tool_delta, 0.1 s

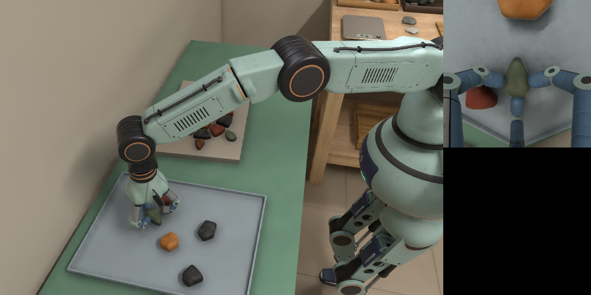R -180 749 550, 0 100 1, -100 0 -9, 31, tips 0 -25 132, 21 12 133, -19 11 132. Base. Camera 765, -1 69 72, 100 1 0

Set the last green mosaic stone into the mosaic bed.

R500500498500500500485t500504498i494496497m505497498
